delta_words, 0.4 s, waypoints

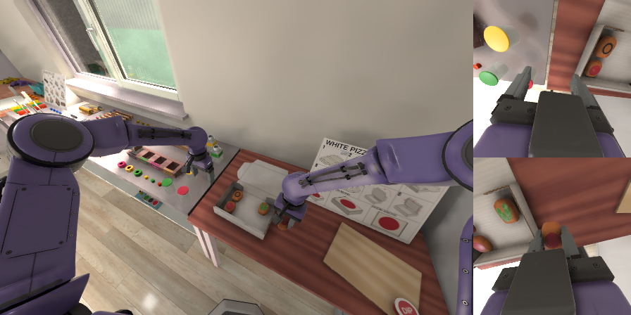R 180 579 276, 0 100 -3, 83 -2 -56, 36. L -148 535 458, 0 100 0, 87 0 -50, 80. Base. Camera 666, 0 68 74, 100 0 0

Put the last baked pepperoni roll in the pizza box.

R left 90 down 20 away 30 tipaway 1 ccw 1 close 1 L right 0 tipnear 1 tipleft 1 B500500501
